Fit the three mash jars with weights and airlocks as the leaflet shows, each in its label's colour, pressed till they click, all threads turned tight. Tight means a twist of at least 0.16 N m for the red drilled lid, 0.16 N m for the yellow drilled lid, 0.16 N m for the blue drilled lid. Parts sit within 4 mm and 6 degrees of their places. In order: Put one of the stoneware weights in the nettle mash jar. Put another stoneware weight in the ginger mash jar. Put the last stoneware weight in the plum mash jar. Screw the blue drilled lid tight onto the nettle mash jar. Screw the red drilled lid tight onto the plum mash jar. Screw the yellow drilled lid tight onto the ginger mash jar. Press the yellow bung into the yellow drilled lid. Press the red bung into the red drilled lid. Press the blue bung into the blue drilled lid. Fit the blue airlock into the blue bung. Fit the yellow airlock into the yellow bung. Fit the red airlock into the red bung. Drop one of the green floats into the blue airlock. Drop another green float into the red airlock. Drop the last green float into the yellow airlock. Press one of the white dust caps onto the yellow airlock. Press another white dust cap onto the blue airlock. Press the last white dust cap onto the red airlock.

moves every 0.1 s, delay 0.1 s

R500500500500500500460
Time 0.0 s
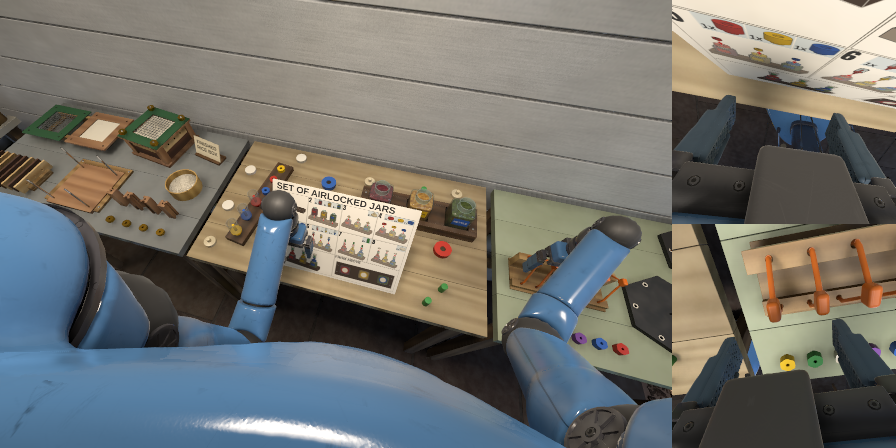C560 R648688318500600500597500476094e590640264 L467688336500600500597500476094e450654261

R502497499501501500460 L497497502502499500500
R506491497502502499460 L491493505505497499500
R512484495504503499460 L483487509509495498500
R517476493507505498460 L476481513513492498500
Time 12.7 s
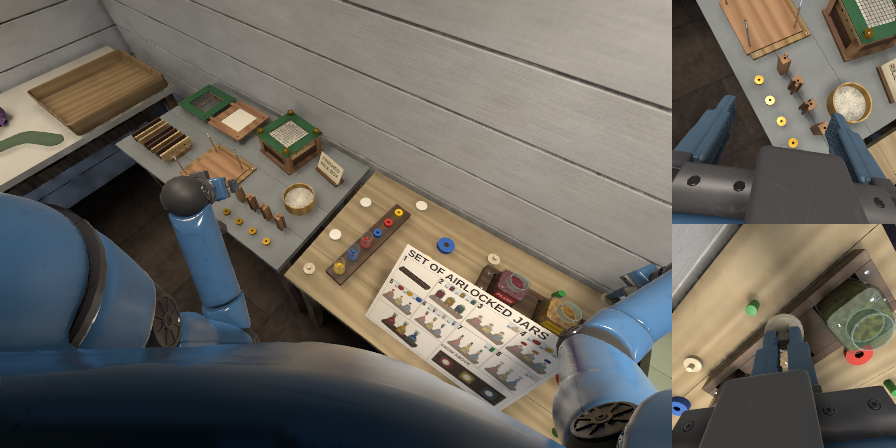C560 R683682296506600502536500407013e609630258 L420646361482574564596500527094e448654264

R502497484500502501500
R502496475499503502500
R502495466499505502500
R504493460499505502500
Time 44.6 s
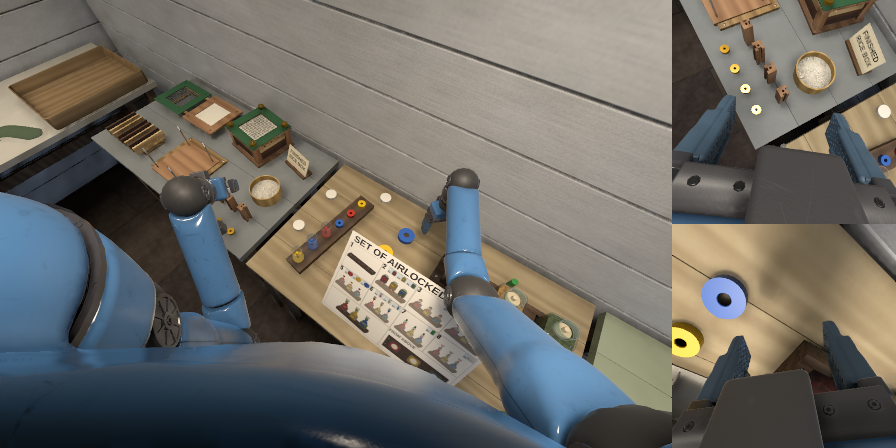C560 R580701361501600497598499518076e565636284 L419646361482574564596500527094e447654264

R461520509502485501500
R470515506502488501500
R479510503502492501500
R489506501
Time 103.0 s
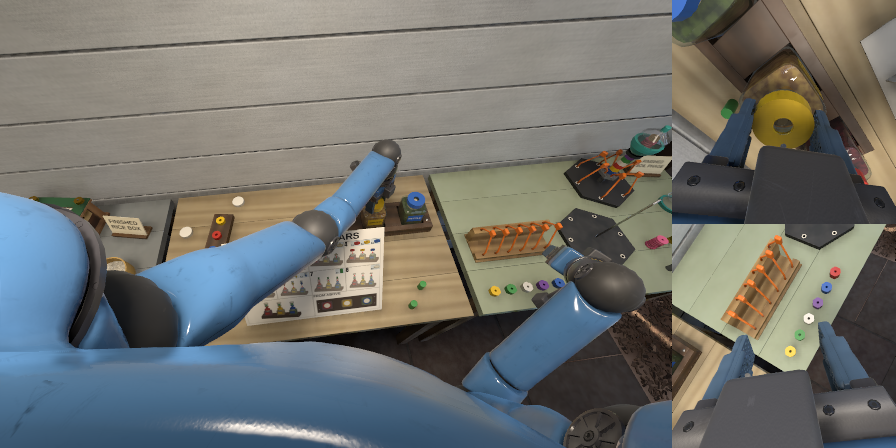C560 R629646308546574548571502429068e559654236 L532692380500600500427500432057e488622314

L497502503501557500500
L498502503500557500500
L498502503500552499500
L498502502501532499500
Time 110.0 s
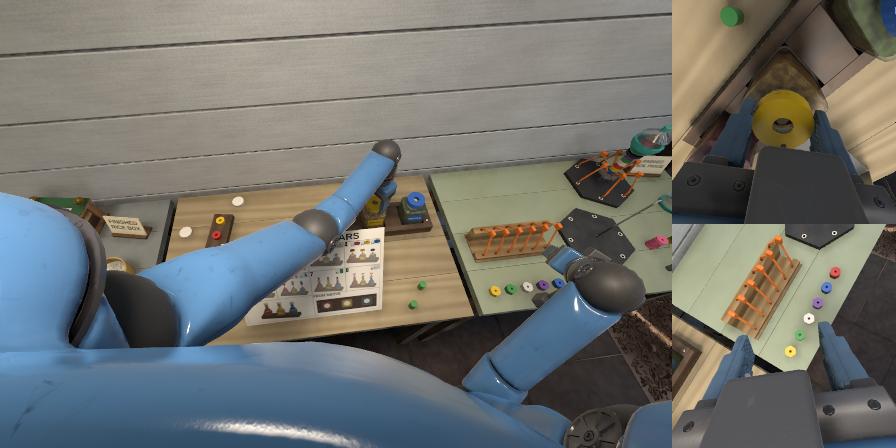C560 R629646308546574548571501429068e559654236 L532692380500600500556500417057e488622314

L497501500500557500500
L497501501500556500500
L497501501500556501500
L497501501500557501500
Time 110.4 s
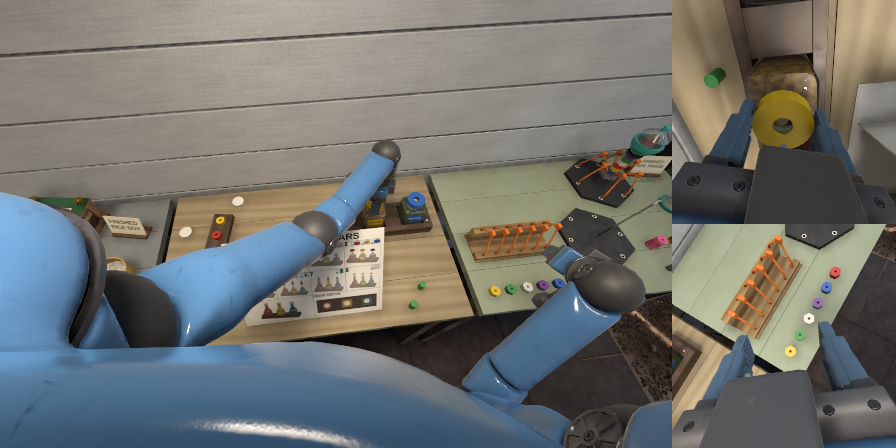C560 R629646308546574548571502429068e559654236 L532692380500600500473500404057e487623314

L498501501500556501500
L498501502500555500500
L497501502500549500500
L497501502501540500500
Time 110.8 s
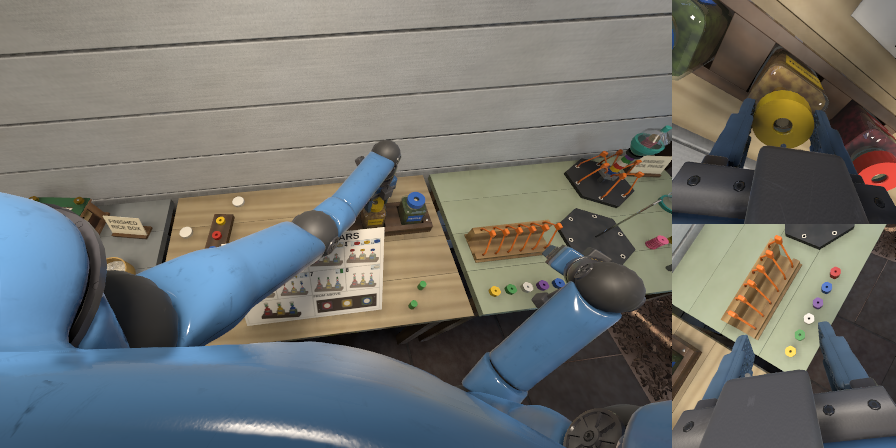C560 R629646308546574548571502429068e559654236 L532692380500600500410500457057e488623314

L498501502501532500500
L498501502500526501500
L498501502500522501500
L498501502501520500500
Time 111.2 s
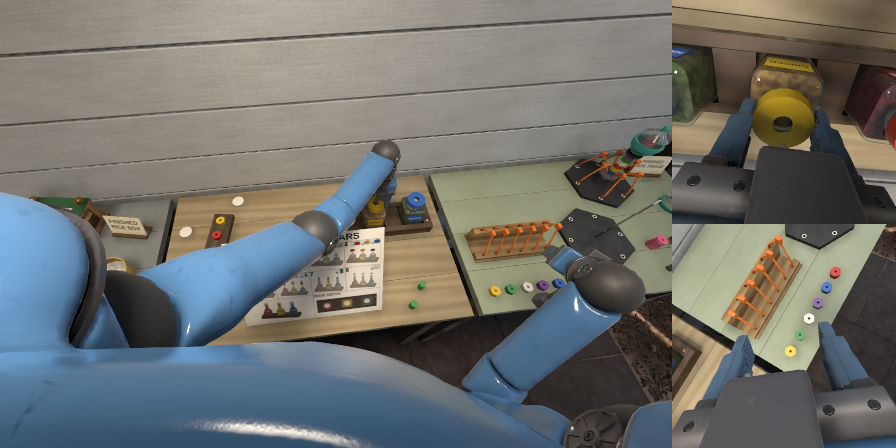C560 R629646308546574548571501429068e559654236 L532692380500600500400500500058e488623314

L498501500501513500500
hold
hold
L499499499500500500500
hold
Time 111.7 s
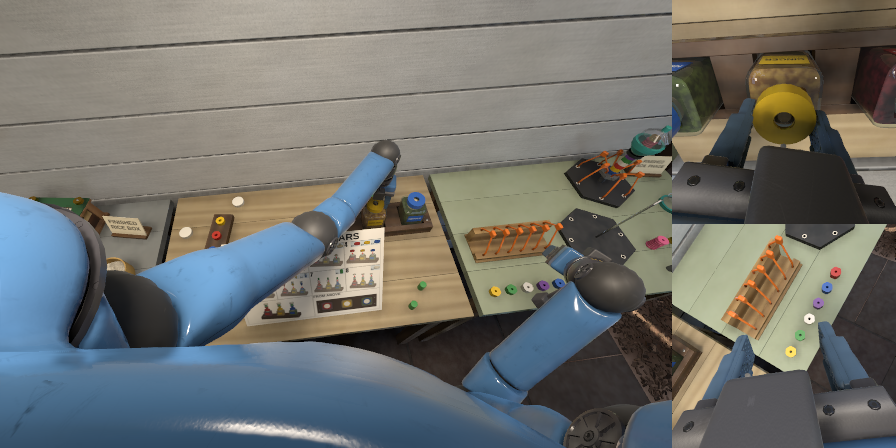C560 R629646308546574548571501429068e559654236 L532692380501600501401501513057e487623313

hold
hold
L500499499
hold
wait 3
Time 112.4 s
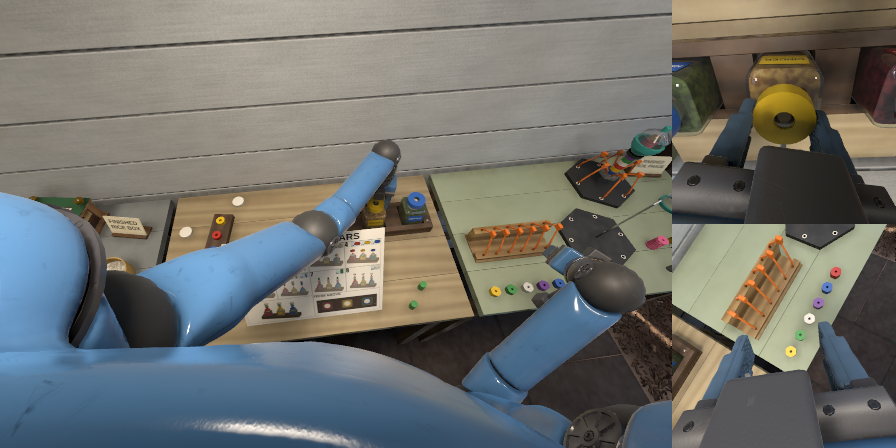C560 R629646308547574548571501429068e559654236 L532692380501600501401500513057e488622314

hold
hold
hold
hold
L500499499500500500511
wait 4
L500500500
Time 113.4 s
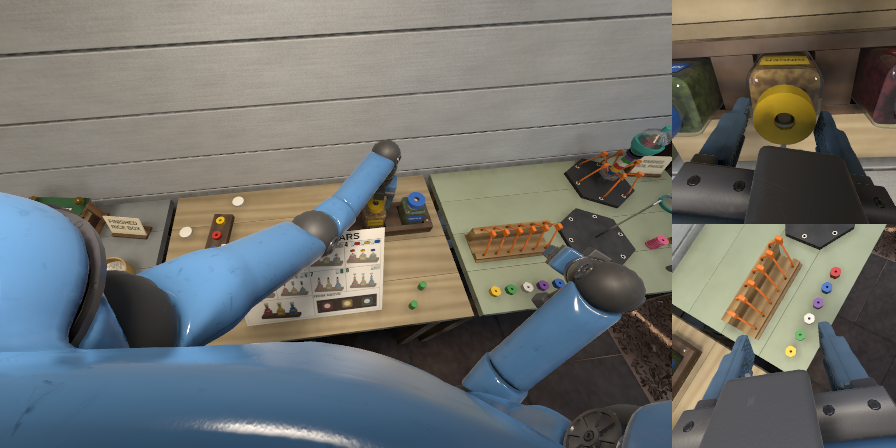C560 R629646308547574548571501429068e559654236 L532692380501600501401500513068e488623314

L499498500500501500500
L498494500500502500500
L497490499499502501500
L498486499
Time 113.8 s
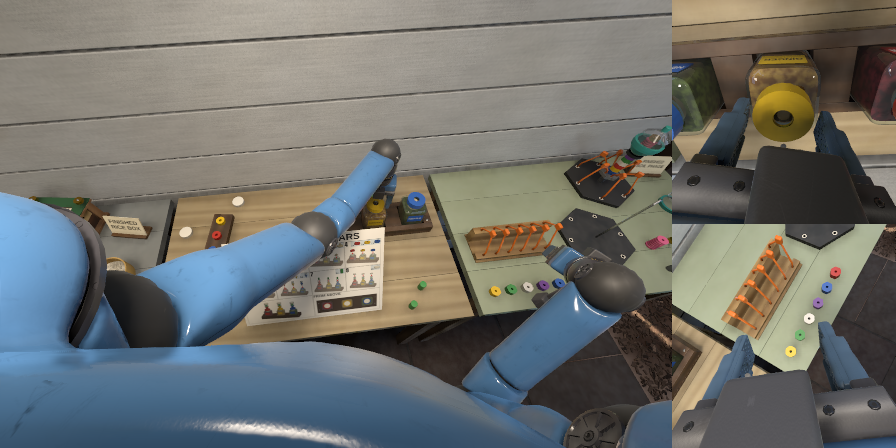C560 R629646308547574548571501429068e559654236 L532691380500600501401500515068e487623313

L500485500500501500500
L500492499
L500498499
hold
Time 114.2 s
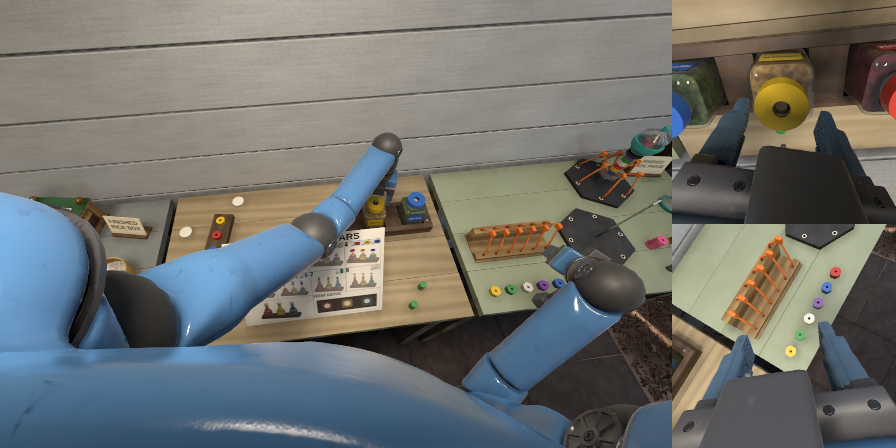C560 R629646308547574548571501429068e559654236 L532686380500600500401500516068e487624313

hold
L493499502500495500476
L484498504500489500500
L472498507501481500500
L462498509501474500500
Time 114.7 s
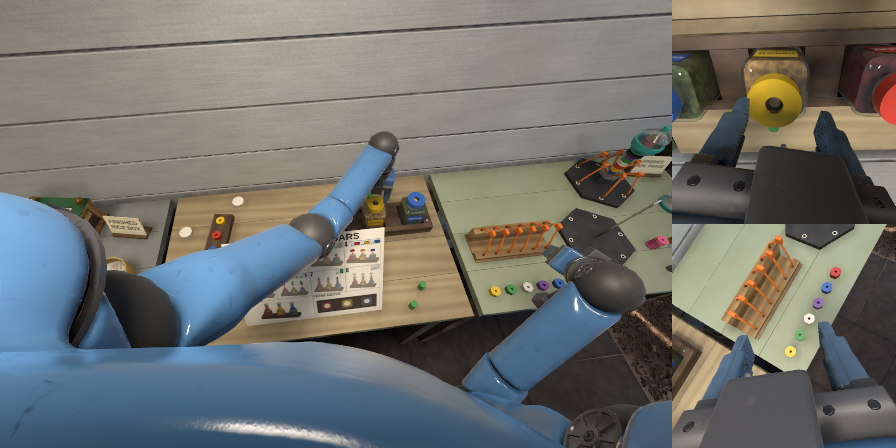C560 R629646308546574548571501429068e559654236 L527686381500600501400500504068e483626313

L453497511501467500500
L446497512501462501500
L443498512501459501500
L442499511501456501500
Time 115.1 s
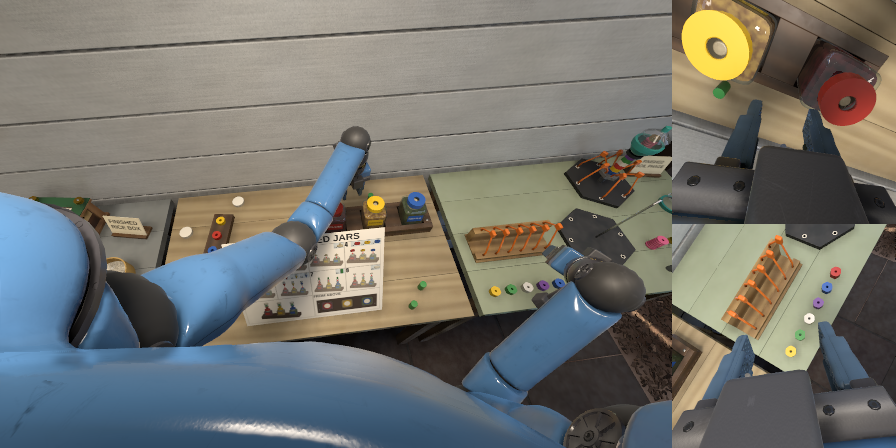C560 R629646308546574548571501429068e559654236 L508685386499600502409500459044e475631312

L442501510500454501500
L443502508500453501500
L443503507500452502500
L442504505500451502500
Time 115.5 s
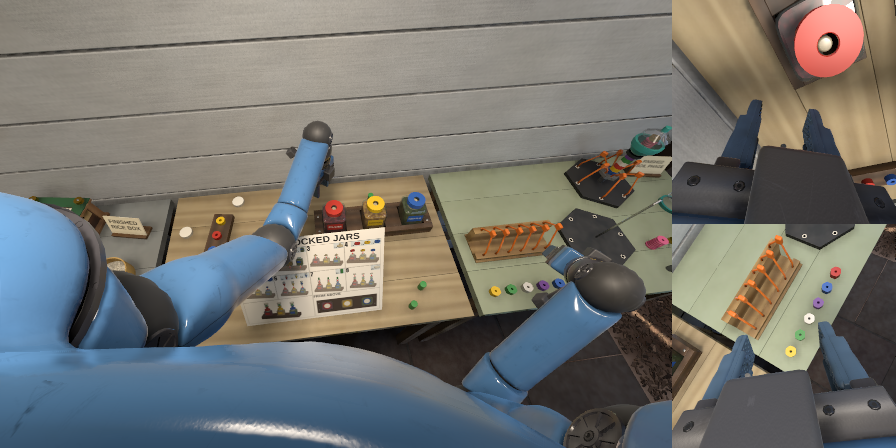C560 R629646308546574548571501429068e559654236 L482685390497600501457500410044e464634312

L442506503500450502500
L443507502500450502500
L444508500500451502500
L444509499500451501500
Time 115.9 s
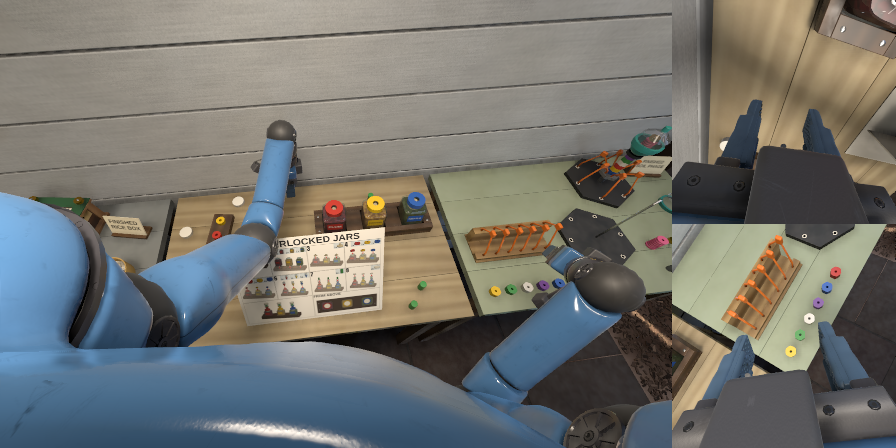C560 R629646308546574548571501429068e559654236 L457688392495600498531500405044e454634314

L444511497500452501500
L444513495500454501500
L445515492500456500500
L446516490501457500500
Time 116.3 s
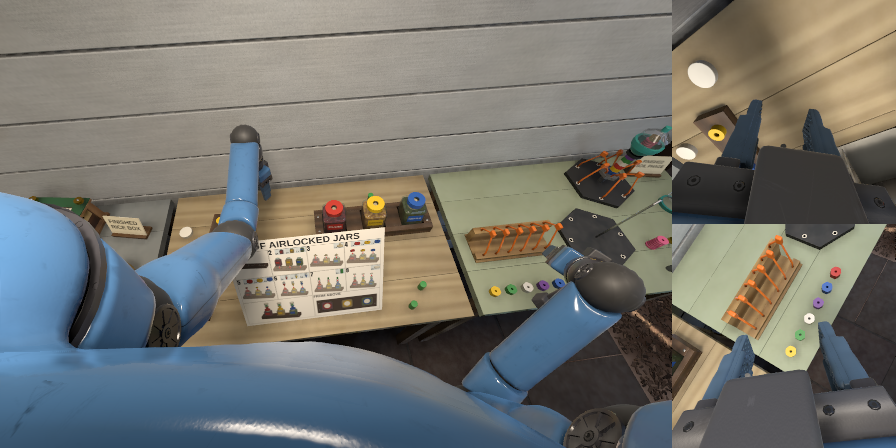C560 R629646308546574548571501429068e559654236 L432693391497600494587500451044e443633315

L448517487502459500500
L450518484503462500500
L455517482503466501500
L462515483502471501500
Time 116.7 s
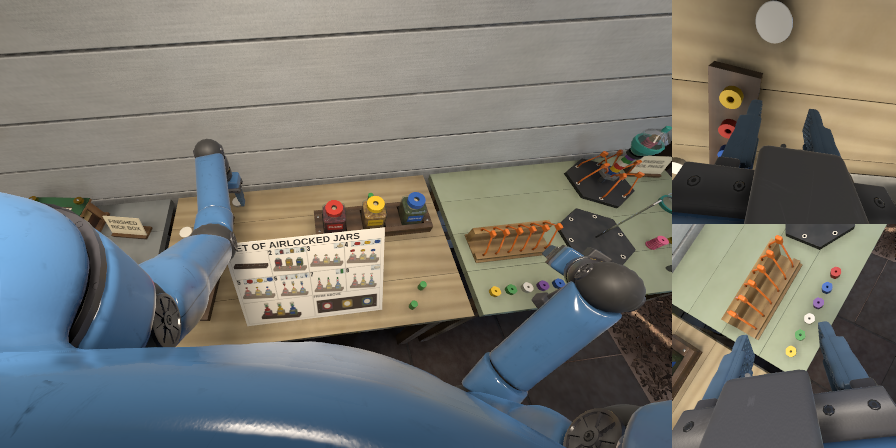C560 R629646308546574548571501429068e559654236 L408701385501600496599499512044e432633312

L471512486502478501500
L481509490502486501500
L491505495501493501500
L497501499
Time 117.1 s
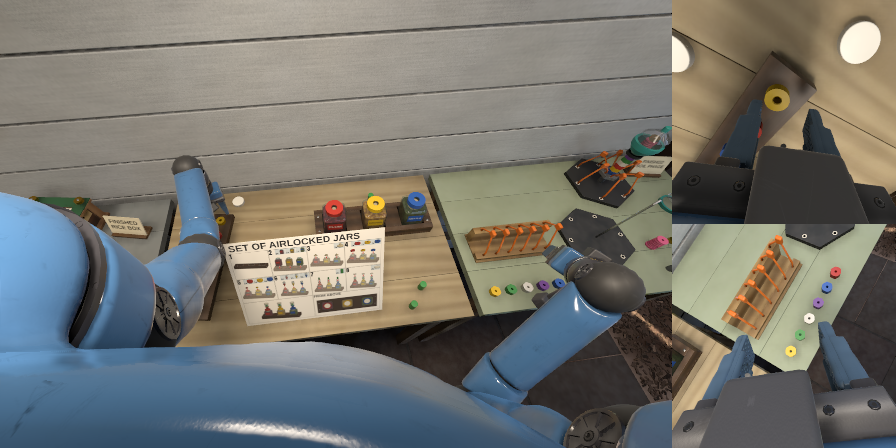C560 R629646308547574548571501429068e559654236 L395707379501600500589499546044e427635307

hold
hold
L500506499
L500514498500501501500
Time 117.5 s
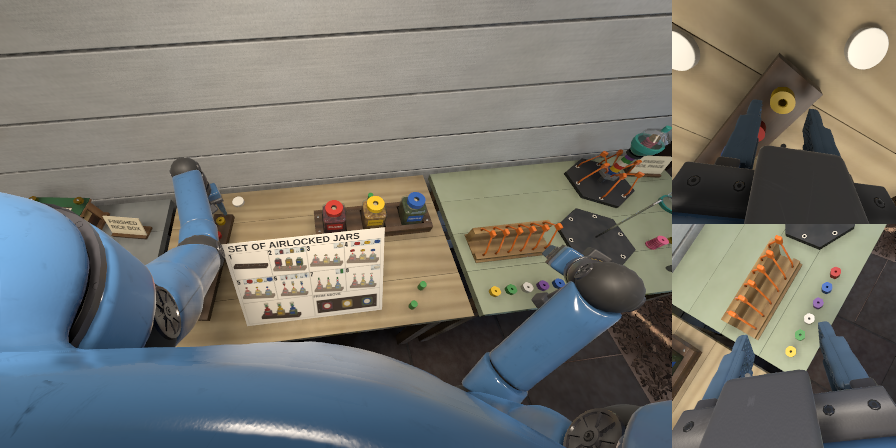C560 R629646308547574548571501429068e559654236 L394707379500600500588500547044e426635307

L500518499
L500518500
L500514500
L500509499
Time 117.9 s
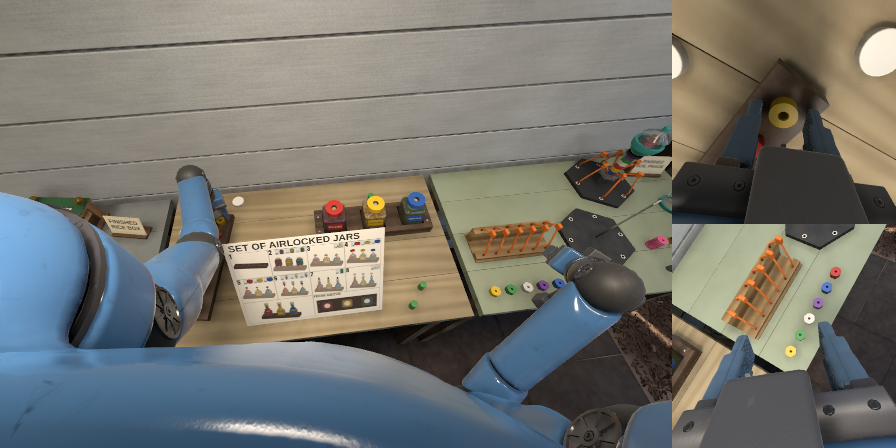C560 R629646308547574548571501429068e559654236 L394715378500600500588501547044e426634308

hold
L500500500
hold
L500500500
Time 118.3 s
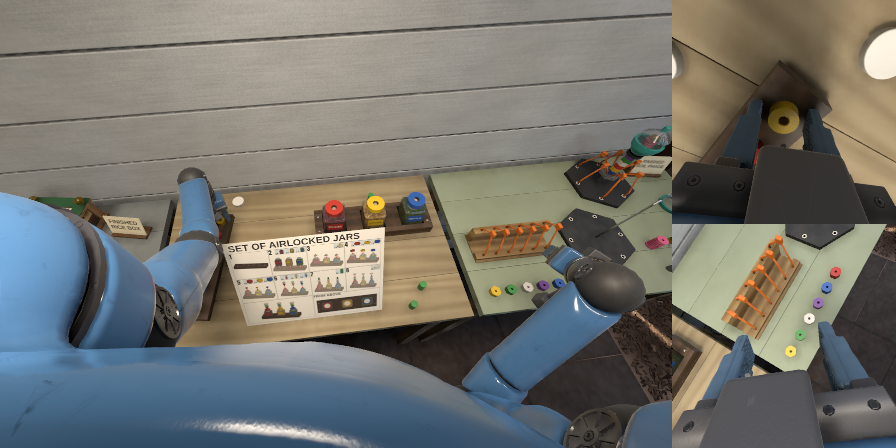C560 R629646308547574548571501429068e559654236 L394717378500600500588501547044e426634309

L500500500500500500474
hold
hold
hold
hold
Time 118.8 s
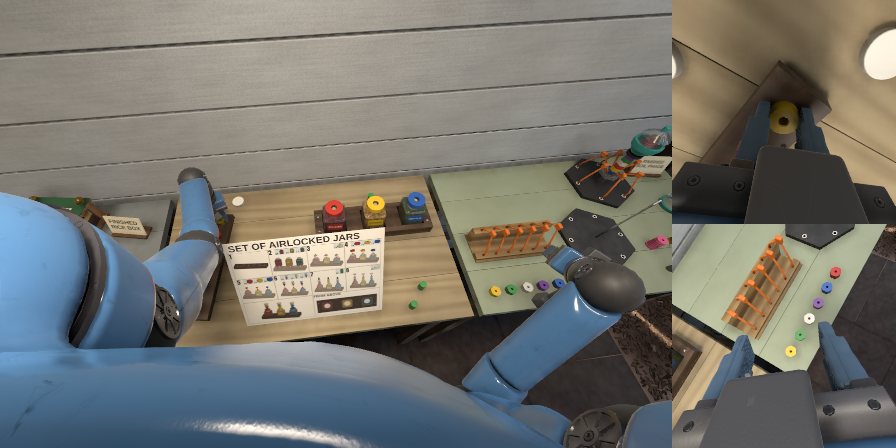C560 R629646308547574548571501429068e559654236 L394717378499600500588501547029e426634309

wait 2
L500498500
L500496500
L500492500
L501487500
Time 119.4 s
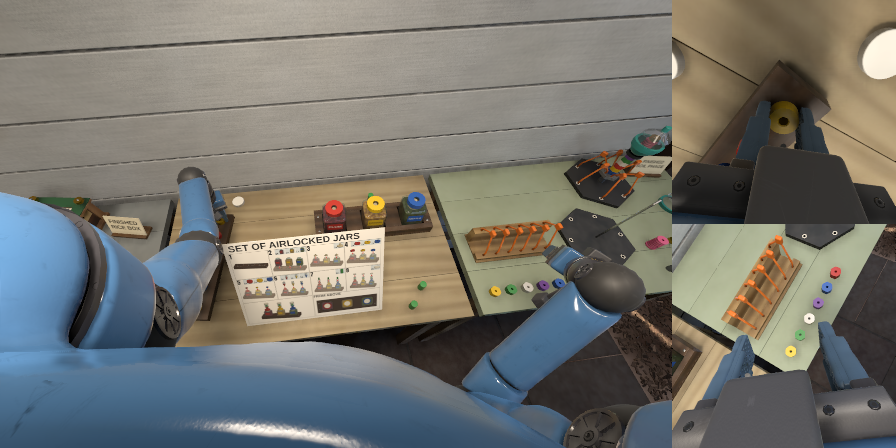C560 R629646308547574548571501429068e559654236 L394716378499600500588501547029e426634309

L506477503499502499500
L514469507498504498500
L527467512496508498500
L539470515495511498500
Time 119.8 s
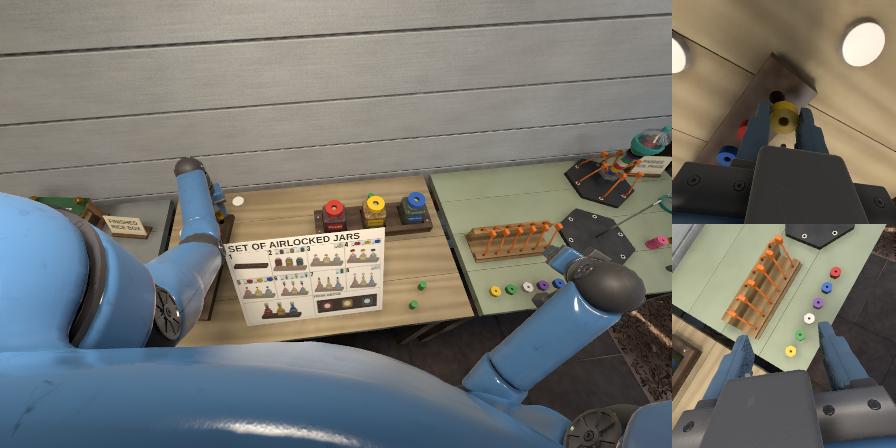C560 R629646308547574548571501429068e559654236 L397706380501600499590500544029e428635308

L547474514495512498500
L551479510496512499500
L553483505498512499500
L554486501500512499500
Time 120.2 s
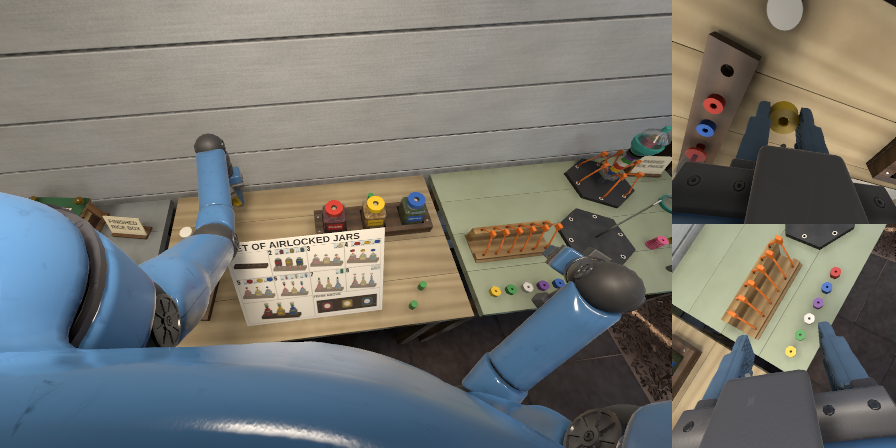C560 R629646308547574548571501429068e559654236 L416695385502600492596501527029e435633313

L554488498501511500500
L554489496501511500500
L555490496501511499500
L555492496502511499500
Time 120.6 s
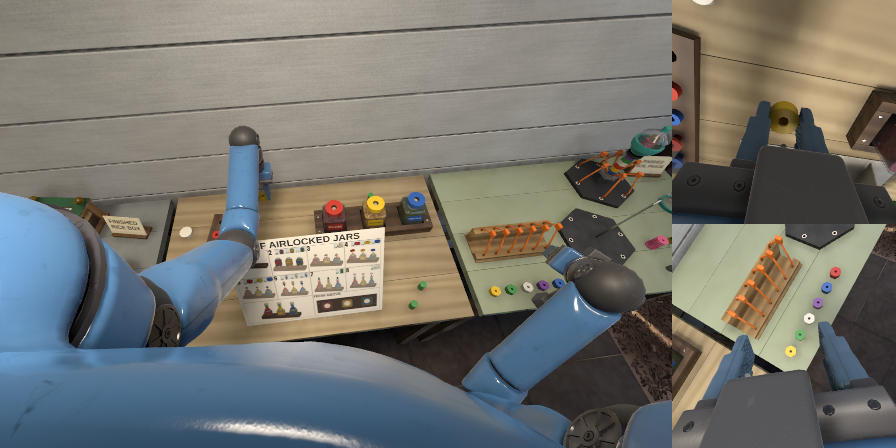C560 R629646308547574548571501429068e559654236 L441689385500600492600501510029e446637310

L555493497502511500500
L556493497501512500500
L556492497501512499500
L555493497501511499500
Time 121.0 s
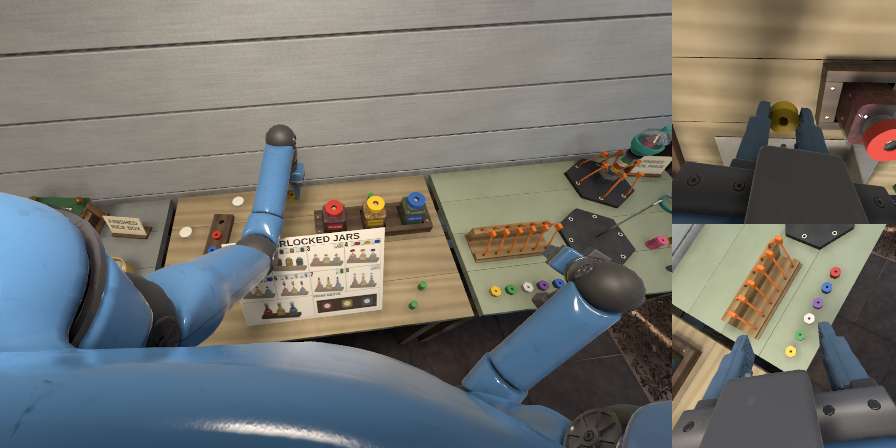C560 R629646308547574548571501429068e559654236 L466685384499600495600501492029e456638308

L555494498501511499500
L555494498501512499500
L556493497501512499500
L556494497501511499500
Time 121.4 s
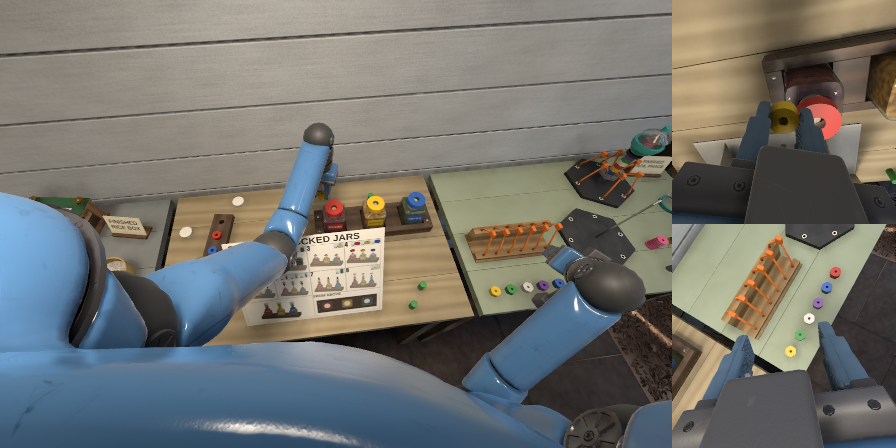C560 R629646308547574548571501429068e559654236 L491683382499600496597500474029e467635309

L556495497502511499500
L555495496502511499500
L550495496501511499500
L543495497501509499500
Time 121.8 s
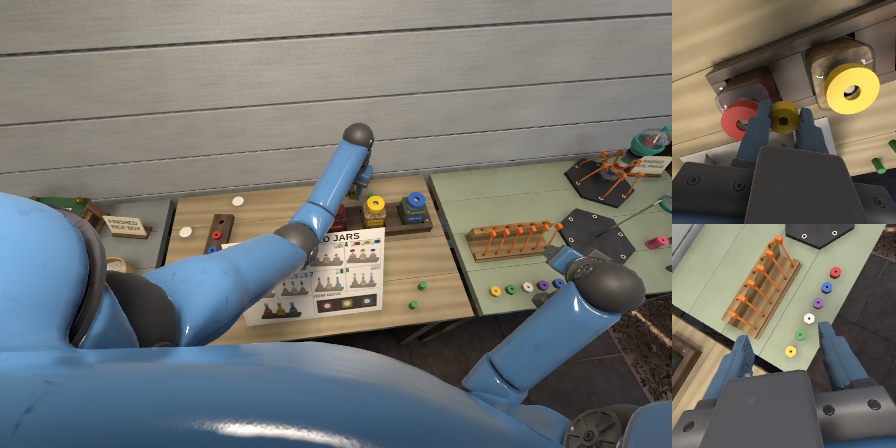C560 R629646308547574548571501429068e559654236 L518680380499600499590500456029e481628312

L533497498501507499500
L523498498500505499500
L511498499
L503499500
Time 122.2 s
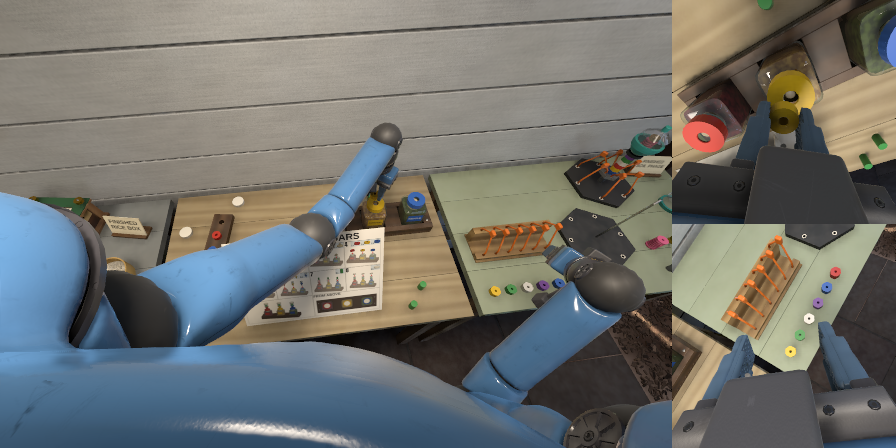C560 R629646308547574548571501429068e559654236 L531679380500600499585500447029e487623313

hold
hold
hold
hold
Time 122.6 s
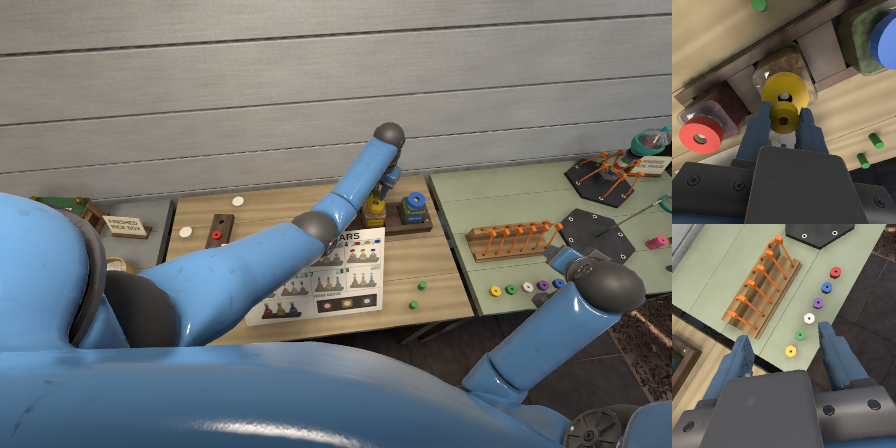C560 R629646308547574548571501429068e559654236 L532679380500600499585499447029e488623314

L500507499501500500500
L500513498
L500515498
L500514499
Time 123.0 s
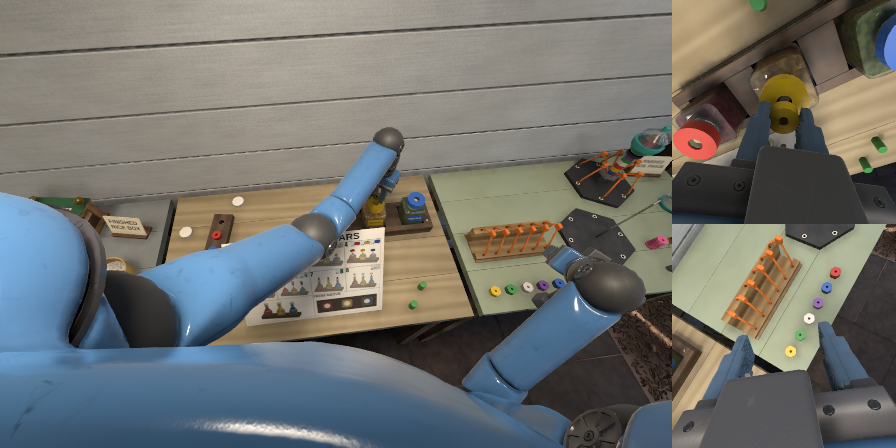C560 R629646308547574548571501429068e559654236 L532684379500600500585500447029e487624313

L500512500
L500509500
L500509500
L500512500
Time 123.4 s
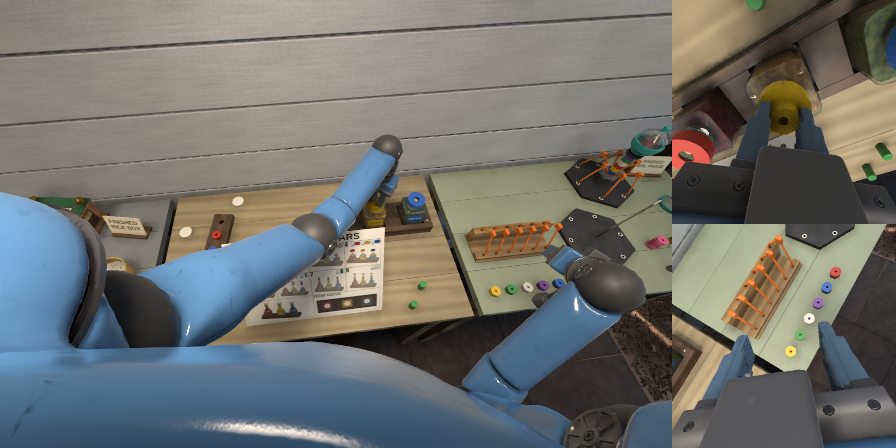C560 R629646308547574548571501429068e559654236 L532688379500600500585500447029e487623313

L499517499
L499522499
L499523499
hold
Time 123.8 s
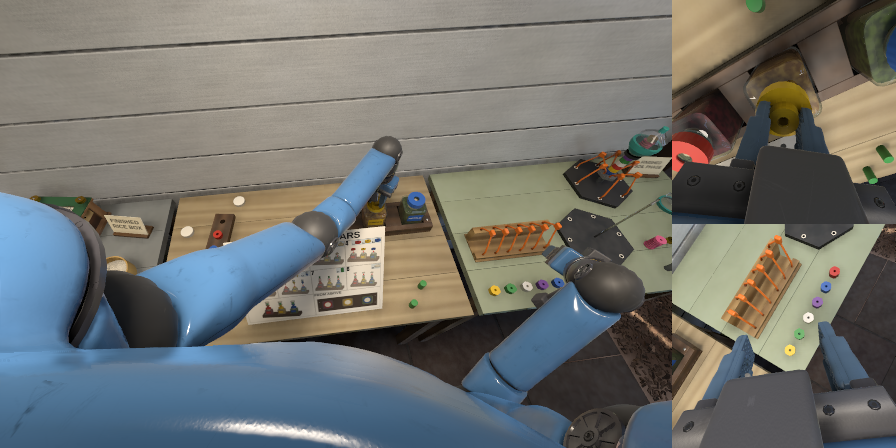C559 R629646309547574548571502429068e560654238 L533688381501600502585500447029e489623316

hold
L499519499
L499512499
L499504500
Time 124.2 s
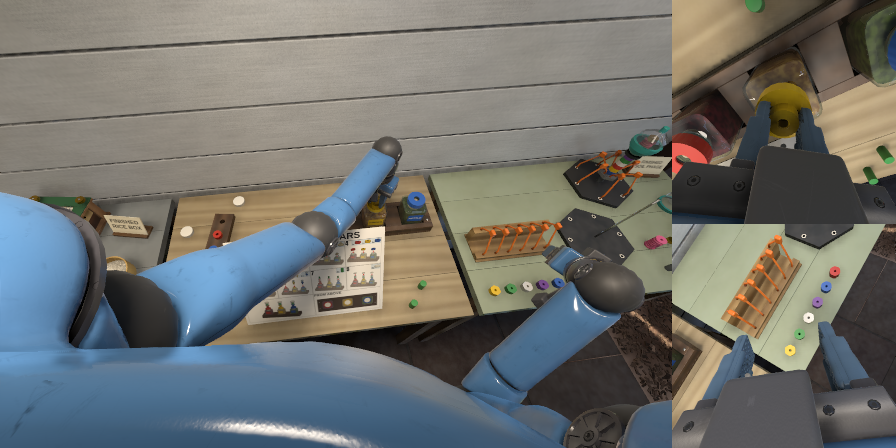C559 R629646309547574548571502429068e559654237 L533689381501600502585500447029e488623315

L499500500
L499497499
hold
hold
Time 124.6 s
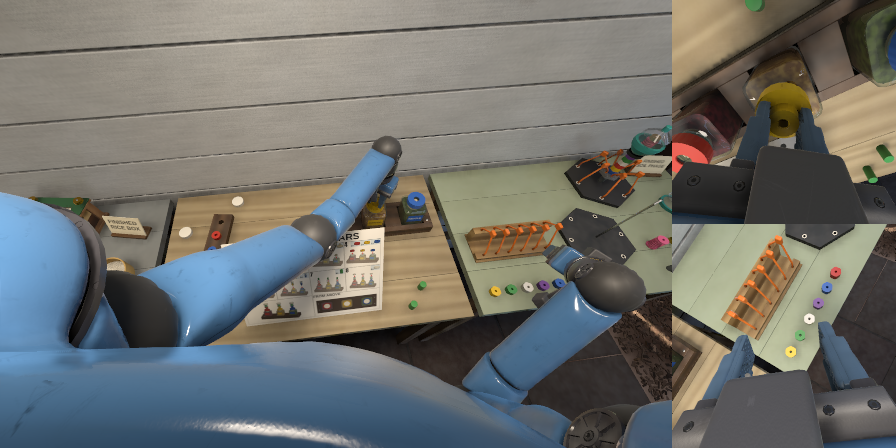C560 R629646308546574548571501429068e559654235 L532688379501600501585500447029e487624312

hold
hold
L500499499500500500500
hold
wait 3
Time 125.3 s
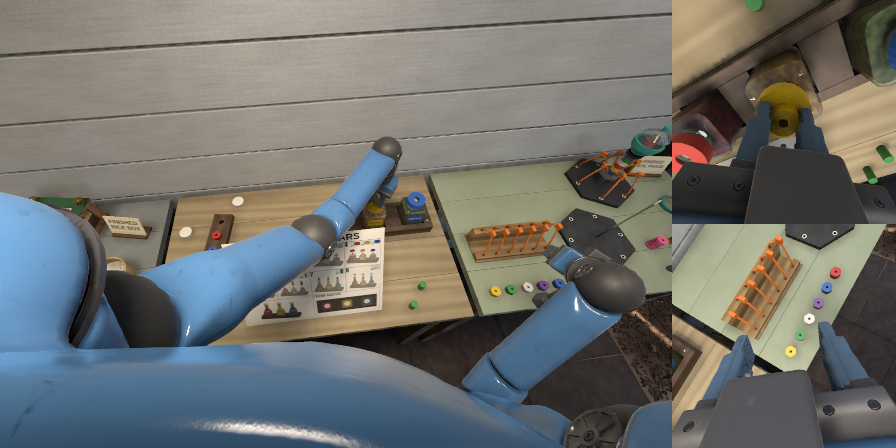C560 R629646308546574548571501429068e559654236 L532689379501600501585500447029e487624312

hold
hold
hold
L500499499500500500515
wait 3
L500500500
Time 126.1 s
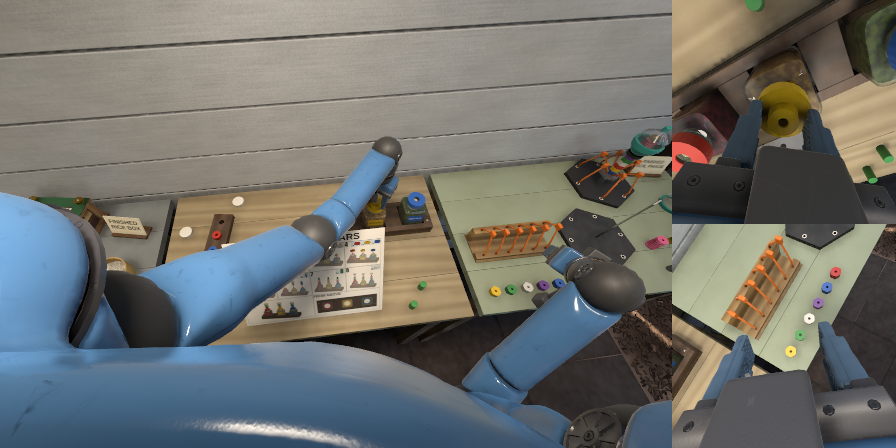C560 R629646308547574548571501429068e559654236 L532688379501600501585500447044e487624312

L499495500
L499486500499500501500
L491480499500500500500
L480476498502500499500
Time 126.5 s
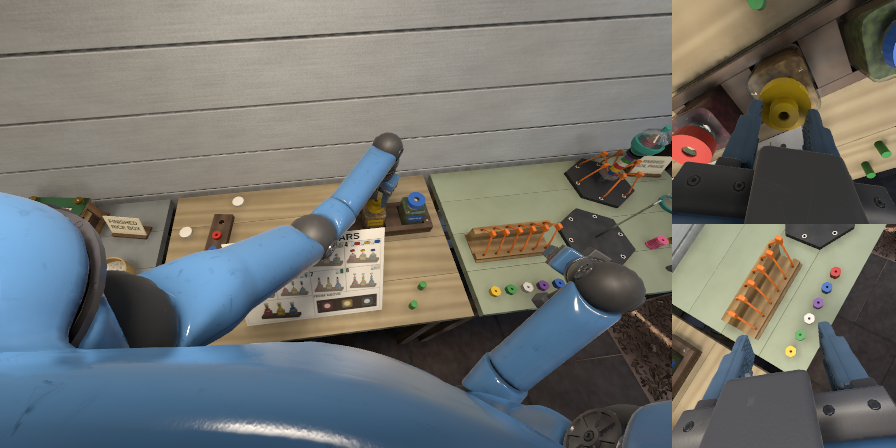C560 R629646308546574548571501429068e559654236 L532684379500600501585500447044e487624312

L465478494502499499500
L452481492503499498500
L445485491504499498500
L443488491504499498500
